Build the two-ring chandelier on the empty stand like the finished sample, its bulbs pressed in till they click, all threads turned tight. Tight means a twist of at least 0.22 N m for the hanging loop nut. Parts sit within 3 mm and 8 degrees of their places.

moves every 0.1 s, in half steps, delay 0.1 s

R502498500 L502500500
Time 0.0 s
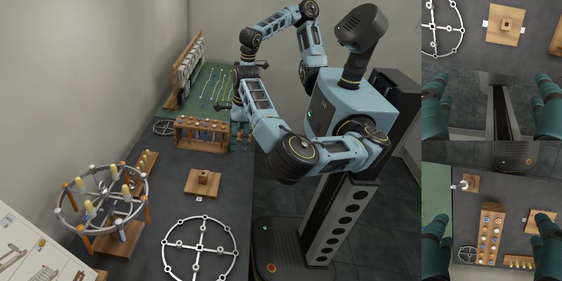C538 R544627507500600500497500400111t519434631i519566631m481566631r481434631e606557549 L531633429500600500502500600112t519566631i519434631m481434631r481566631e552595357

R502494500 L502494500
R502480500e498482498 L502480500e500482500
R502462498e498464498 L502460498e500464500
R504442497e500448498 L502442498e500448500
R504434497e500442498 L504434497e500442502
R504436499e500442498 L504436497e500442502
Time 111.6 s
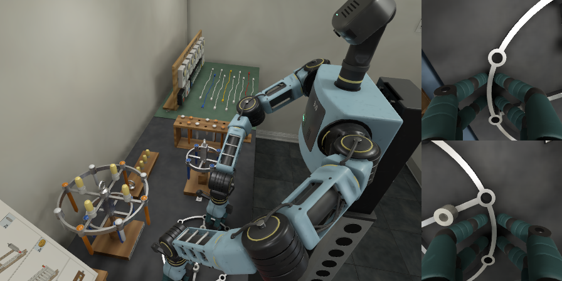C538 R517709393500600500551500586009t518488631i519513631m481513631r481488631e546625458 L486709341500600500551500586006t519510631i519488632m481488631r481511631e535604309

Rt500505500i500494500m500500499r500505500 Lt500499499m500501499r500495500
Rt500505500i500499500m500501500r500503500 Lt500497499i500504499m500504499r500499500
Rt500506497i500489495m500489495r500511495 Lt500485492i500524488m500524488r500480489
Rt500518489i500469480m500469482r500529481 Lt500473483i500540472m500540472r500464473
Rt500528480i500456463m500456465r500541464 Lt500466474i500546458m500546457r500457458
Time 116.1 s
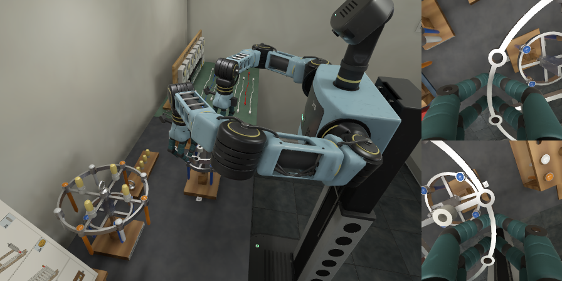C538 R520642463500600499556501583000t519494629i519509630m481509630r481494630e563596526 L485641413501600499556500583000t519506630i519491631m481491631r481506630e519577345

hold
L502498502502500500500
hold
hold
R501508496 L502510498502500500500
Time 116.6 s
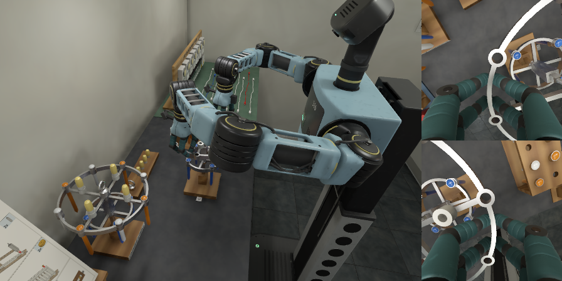C538 R520642468500600499556500583000t519494629i519509630m481509630r481494630e567596528 L485642417500600500556500583000t518505630i519491631m481491631r481506630e518578349

R499518494 L501520496
R499526492 L501530494
R499530494t500528480m500455458 L501532494
R499530494 L501532496
R501530496 L502532498
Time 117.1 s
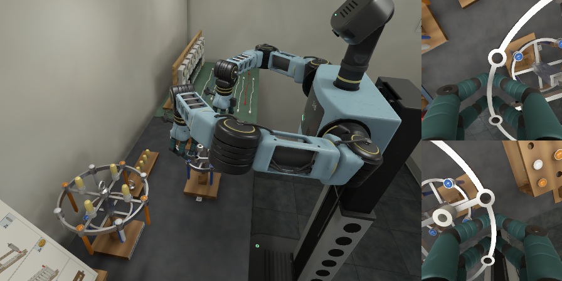C538 R520646468500600500556500583000t519494629i519509630m481509630r481494630e567597528 L485646417500600500556500583000t518505630i519491631m481491631r481506630e518579348

R502530498 L502530500
R503530495500502500500 L502530500
R507522493500506500500 L498522500502504500500
R510510490500510502500 L494512503502510500500
R514502487500514502500 L489502508502514500500
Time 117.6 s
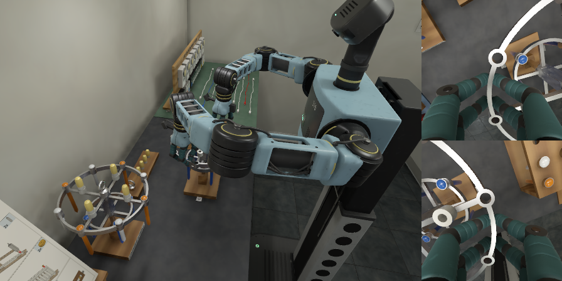C538 R520652467501600500557500582000t518494629i519509630m481509630r481494630e567600528 L485652417500600500557500582000t518506630i519491631m481491631r481506630e517582349

R514498485500516502500 L489498508502516500500
R512498488500512500500 L493498505500512502500
R506498491500508500500
hold
hold
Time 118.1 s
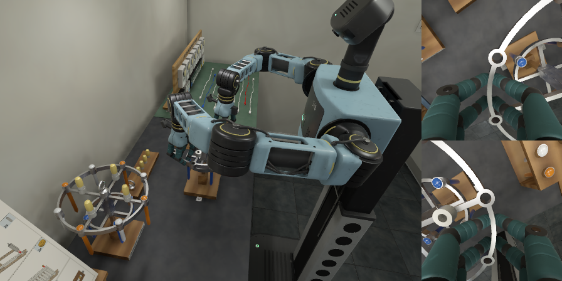C538 R522652466500600500564500577000t518494629i519509630m481509630r481494630e567600528 L483652419500600500563500577000t518505630i519491631m481491631r481506630e517583351

hold
Rt500522486i500463472m500462471r500535472 Lt500476485i500538471m500538471r500465472
Rt500508496i500485493m500485493r500514493 Lt500491496i500515493m500515493r500486493
Rt500499500i500501500m500501500r500499500 Lt500501500i500499500m500499500r500501500
Rt500497500i500503500m500503500r500497500 Lt500503500i500497500m500497500r500503500
Rt500495500i500504500m500504500r500495500 Lt500505500i500496500m500496500r500505500
Rt500489501i500509500m500509500r500488500 Lt500513500i500490499m500490499r500512500
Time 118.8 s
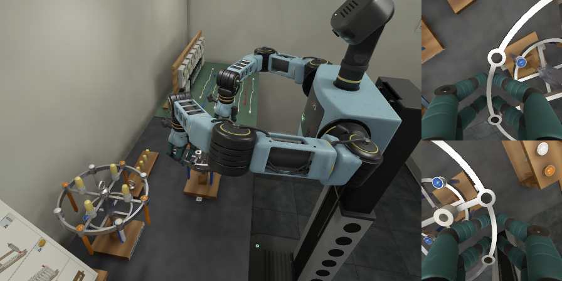C538 R522652465500600500564500577005t518491630i519513631m481513631r481491631e566600527 L483652419500600500564500577005t518508631i519487631m481487632r481508631e517583351

Ri500509499m500509499 Lt500511500i500490499m500490499
Ri500505500m500505500r500493500 Lt500507500i500495499m500496499
Ri500501500m500501500 Li500499500
Li500502500m500502500
R502496500 L502496498
R502480500 L502476500
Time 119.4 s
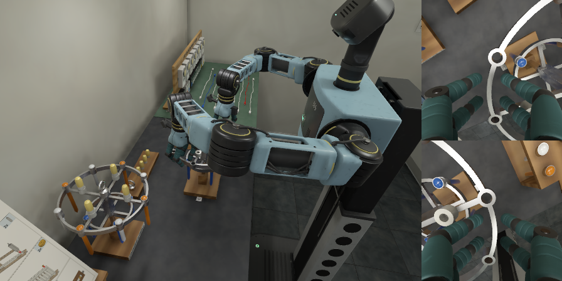C538 R522652465500600500564500577022t518481631i519520631m481520631r481481631e566600527 L483652419500600500564500577024t518519631i519480631m481480630r481519631e517583351

R502460500 L503452495
R502440500 L511436472502496500500
R502428498t500499500 L521432444502490502500
R504424497 L534446407503484504500
R503432495 L544458379503480506500
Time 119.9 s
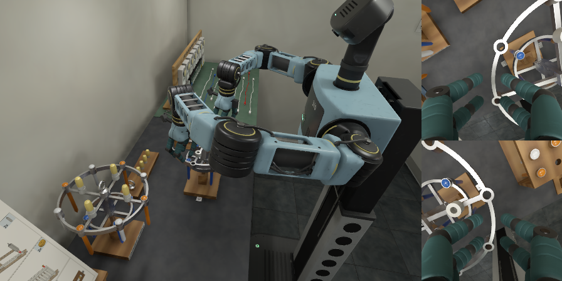C538 R522643466500600500564500577023t518481631i519520631m481520631r481481631e566598528 L484643414499600501561499579023t518519631i519481631m481481631r481520631e518580347

R503452495 L549468361503478506500e551478361
R502474498 L552474355505476505500
L554476355503476504500
L556476354503474504500
R502498500 L556476354503474504500
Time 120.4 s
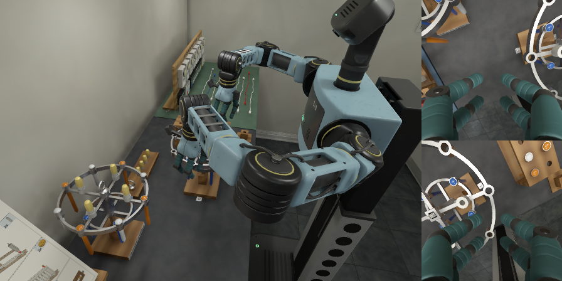C538 R522636465500600500564500577023t518480631i519520631m481520631r481481631e565594527 L493637388494600504549499587023t518519631i519481631m481481631r481520631e528576320

L556476354503474506500
L556476354501476506500
L554476356501476506500
L554476356501476506500
L554476356501474506500
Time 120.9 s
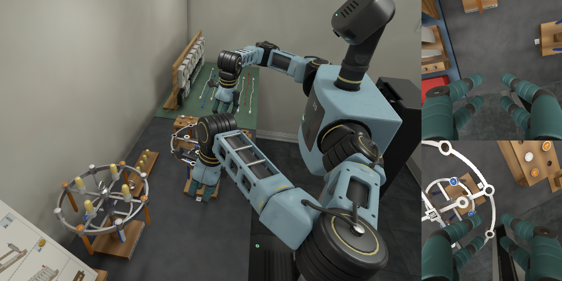C538 R522636465500600500564500577023t518480631i519520631m481520631r481481631e565594527 L503632360489599506534499594023t518519631i519481631m481481631r481520631e550583296

L554476356499474506500
L554476356499474506500e633578471
L554476356499474506500
L553478361499476504500
L546482380499480504500
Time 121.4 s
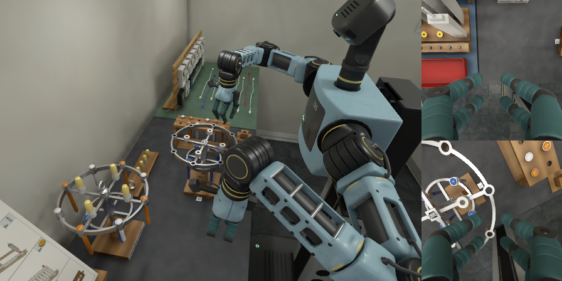C538 R522636465500600500564500577023t518480631i519520631m481520631r481481631e565594527 L513627332483598505518498598023t518519631i519481631m481481631r481520631e578597287

L538486402498484502500e572530508
L528488428498486502500e558512504
L522492449
L515494469498494500500
hold
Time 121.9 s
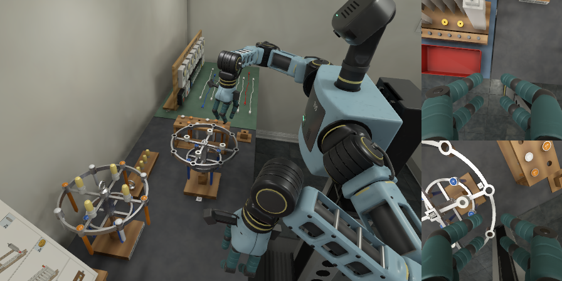C538 R522636465500600500564500577023t518480631i519520631m481520631r481481631e565595527 L519625316480598503508498600023t518519631i519481631m481481631r481520631e593604288

hold
hold
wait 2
B503501500
B511505500
B522511500
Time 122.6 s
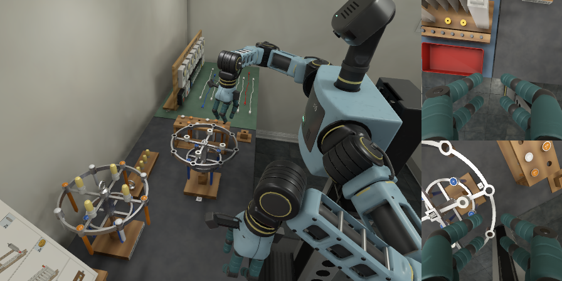C538 R522636465500600500564500577023t518480631i519520631m481520631r481481631e565595527 L520625314480598502507499600023t518519631i519481631m481481631r481520631e594604288

B534517500
B544522500
B552525500
B555527500
B556528500
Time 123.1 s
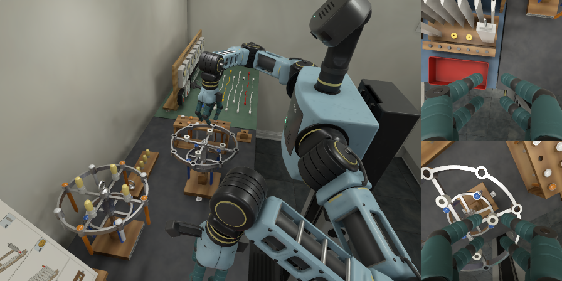C538 R503636459500600500564500577023t518480631i519520631m481520631r481481631e545595521 L500625309480598502507499600023t518519631i519481631m481481631r481520631e575604282

B554527500
B550524500
B542520500
B532516500
B521510500
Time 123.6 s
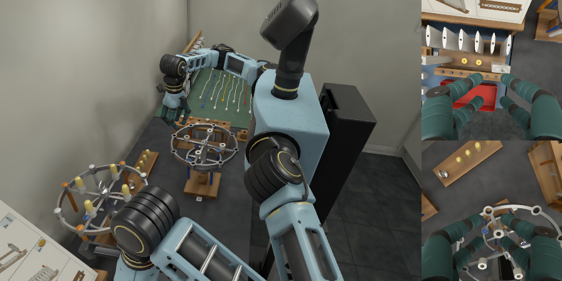C538 R473636451500600500564500577023t518480631i519520631m481520631r481481631e517595513 L471625300481598502507499600023t518519631i519481631m481481631r481520631e546604274

B509505500
hold
hold
hold
hold
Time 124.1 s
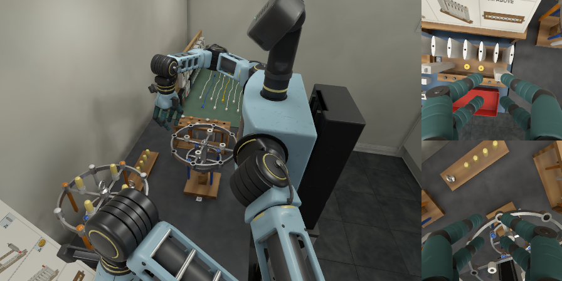C538 R469636449500600500564500577023t518480631i519520631m481520631r481481631e511595511 L467624298480598502507499600023t518519631i519481631m481481631r481520631e541605272

hold
hold
hold
hold
R491514495500496500500r500499500
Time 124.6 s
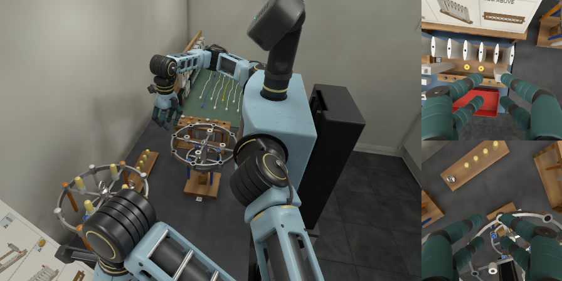C538 R468636449500600500564500577023t518480631i519520631m481520631r481481631e511595511 L466625298481598502507499600023t518519631i519481631m481481631r481520631e541604272

R476534488500492500500
R453564478500484500500
R436588469500478500500
R422606461500472502500
R415614458498470502500
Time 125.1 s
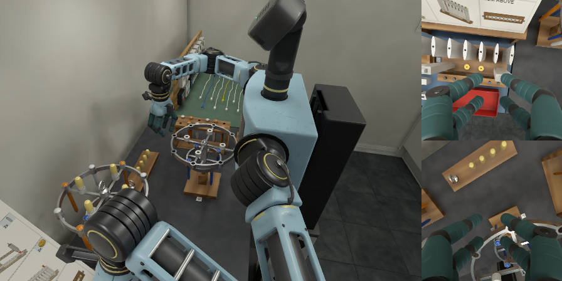C538 R462644446501600500559499581023t518480631i519520631m481520631r481480631e507598507 L466625298480598502507499600023t518519631i519481631m481481631r481520631e541604272

R413618456498468502500
R413620456498468502500
R413622454499468504500
R411622455499468504500
R415616458499470504500
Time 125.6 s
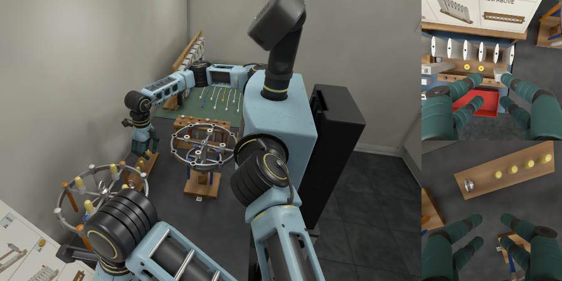C538 R445666438502600500541499591023t518480631i519520631m481520631r481480631e496607494 L466625298480598502507499600023t518519631i519481631m481481631r481520631e541604272

R422606463501472504500
R440582472501478504500
R458558479501484504500
R478534488
R489516496499496504500
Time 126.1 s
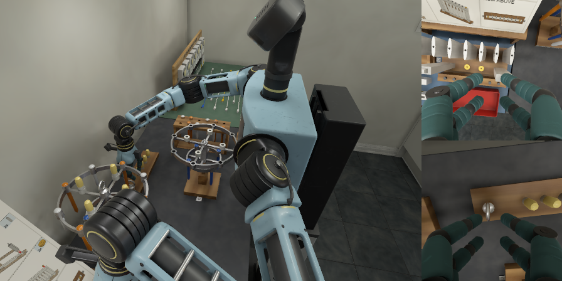C538 R431686430502600500525499597023t518480631i519520631m481520631r481480631e489614476 L466625298480598502507499600023t518519631i519481631m481481631r481520631e541604272

hold
R500500502
hold
hold
R500514502
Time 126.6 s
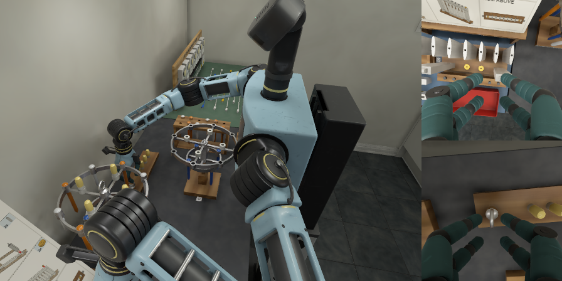C538 R429688430500600500523500597023t518480631i519520631m481520631r481480631e489615475 L466625298480598502507499600023t518519631i519481631m481481631r481520631e541604272

R500530502
R500542502
R502542500
R502538500
R502534502
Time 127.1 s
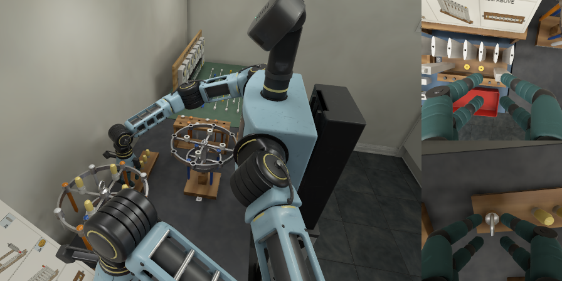C538 R429694430500600500523500597023t518480631i519520631m481520631r481480631e489617473 L466625298480598502507499600023t518519631i519481631m481481631r481520631e541604272

R504524501
hold
R502504502
Rt500504500i500495500m500495500r500504500
hold
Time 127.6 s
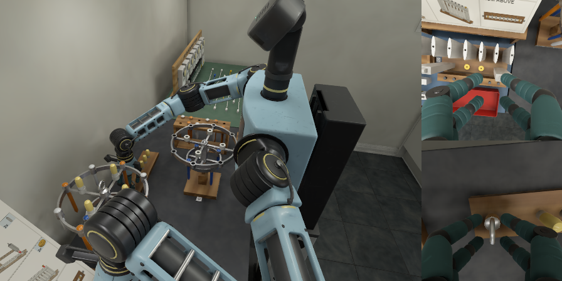C538 R429698430500600500523500597023t518480631i519520631m481519631r481480631e490619471 L466625298480598502507499600023t518519631i519481631m481481631r481520631e541604272

Rt500504500i500495500r500504500
Rt500504500i500495500m500495500r500504500
Rt500504500i500495500r500504500
Rt500504500i500495500m500495500r500504500
Rt500504500i500495500m500495500r500504500
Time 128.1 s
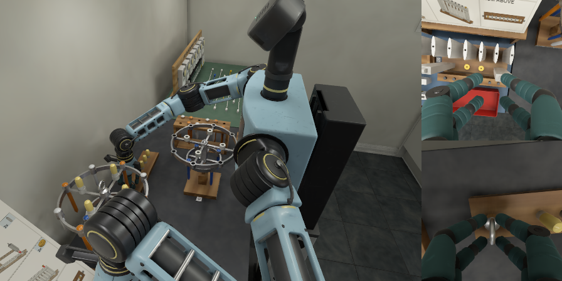C538 R429698430500600500523500597008t518487631i519512631m481512631r481486631e490619471 L466625298480598502507499600023t518519631i519481631m481481631r481520631e541604272

Rt500504500i500495500m500495500r500504500
Rt500504500i500495500m500495500r500504500
Rt500499500i500500499m500499500r500502500
Rt500503499i500494497m500496498r500504498
Rt500504498i500492496m500494497r500506497
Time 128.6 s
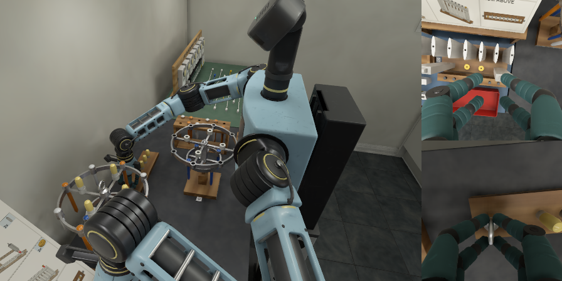C538 R429698430500600500523500597004t518489631i519509631m481509632r481489631e490619471 L466625298480598502507499600023t518519631i519481631m481481631r481520631e541604272

Ri500494498m500495498r500505498
R502494502i500496498m500496498r500503498
R502490502t500503499
Ri500495498r500504499
Rr500504499
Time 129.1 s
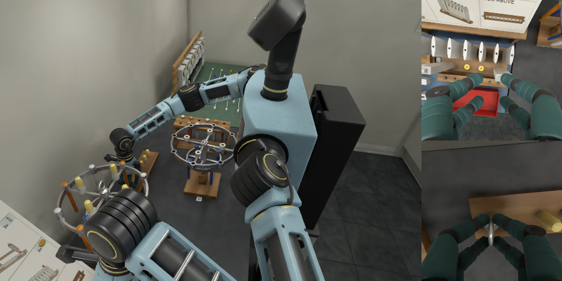C538 R429697430500600500523500597002t518490631i519509631m481508631r481489630e490619471 L466625298480598502507499600023t518519631i519481631m481481631r481520631e541604272

hold
R502498500
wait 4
R502472502
R502444502
R502410502
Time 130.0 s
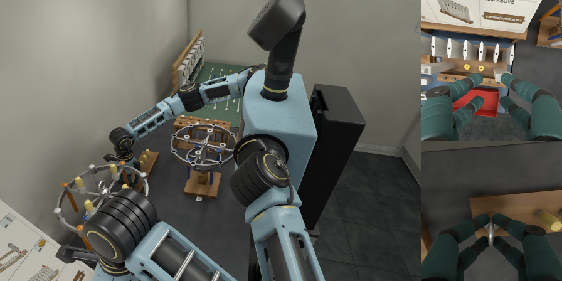C538 R429696429500600500523500597002t518490631i519508631m481508631r481489631e490619471 L466625298480598502507499600023t518519631i519481631m481481631r481520631e541604272

R504388501
R502368502r500505498
R502358502t500504498i500494498m500495498r500506498
R502352502
R502350502
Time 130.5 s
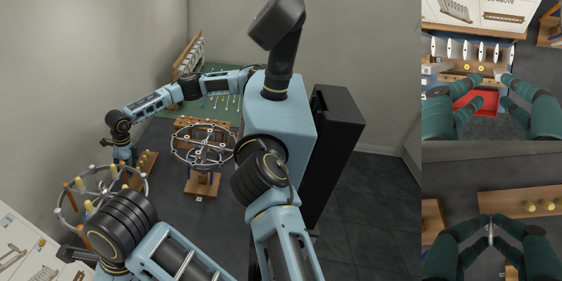C538 R429675429499600500523501597002t518490631i519508631m481508631r481490631e488610478 L466625298480598502507499600023t518519631i519481631m481481631r481520631e541604272

R502348502
R502350502
R503356504
R504366501
R504392501
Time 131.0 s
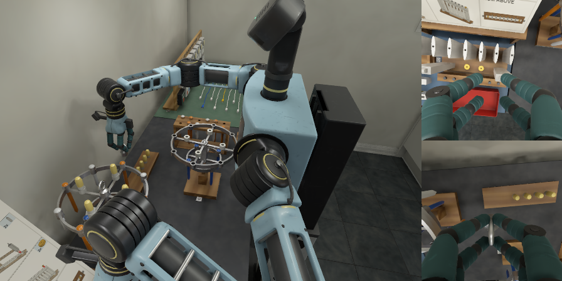C538 R429647430499600500523500597002t518490630i519508631m481508631r481490631e487597480 L466625298481598502507499600023t518519631i519481631m481481631r481520631e541604272

R504422501
R502454502
hold
hold
hold
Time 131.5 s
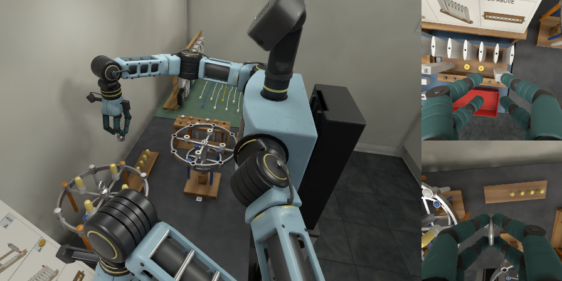C538 R429632429500600500523500597002t518490630i519508631m481508631r481490631e487590479 L466625298480598502507499600023t518519631i519481631m481481631r481520631e541604272

hold
hold
B495496500
B485489500
B474480500
B465473500
